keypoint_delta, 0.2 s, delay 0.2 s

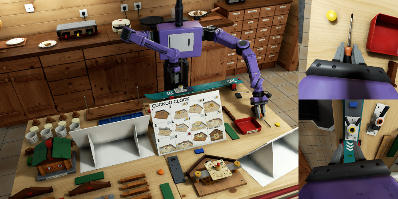R 126 929 1574, 5 100 2, 45 0 -89, 32. L 655 1050 1274, 11 87 -49, -98 0 -22, 26. Base. Camera 1078, -4 57 82, 100 6 0

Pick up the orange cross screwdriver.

R461417455620468538600466491 L478396506533506516481506507 B500500500
